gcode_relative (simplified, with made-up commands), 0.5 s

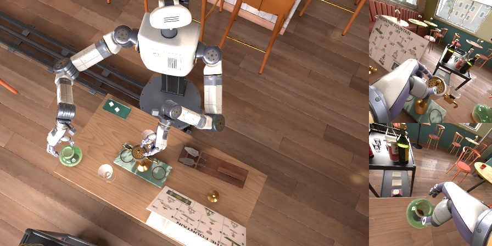R 666 -368 912, 21 22 -95, 72 -69 0, 66, tips 15 7 124, 23 88 126, 6 88 125, -10 41 66, -22 39 59. L 609 16 1008, 44 -68 -58, -85 -53 -2, 13, tips 15 -27 124, 15 -67 125, 7 -42 71, -10 -41 62, -22 -40 56. Base. Camera 987 220 2407, -36 -4 -93, -21 98 5

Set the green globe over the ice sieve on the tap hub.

T1 G91 G1 X0.0 Y0.0 Z0.0 A0.0 B0.0 C0.0 S66.7
T2 G91 G1 X-7.8 Y89.3 Z-25.1 A-0.3 B0.3 C4.3 S12.4
T2 M100 (middle) 0.0 -0.3 1.4
T2 M100 (ring) 0.1 -0.2 2.3
T2 M100 (little) 0.3 0.1 2.2
